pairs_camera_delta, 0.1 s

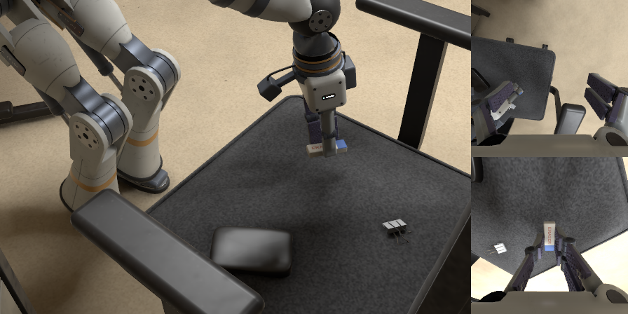R 138 -26 872, 19 68 71, -18 -68 71, 19. L 109 -268 889, 4 71 70, 51 -62 59, 120. Camera 1133, -4 -71 -71

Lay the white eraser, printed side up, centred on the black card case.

R: position x=-31 y=+25 z=-34 rotation rx=+0.5 ry=+2.9 rz=+3.5 grip=-18 | L: position x=+0 y=+0 z=+0 rotation rx=+0.0 ry=+0.0 rz=+0.0
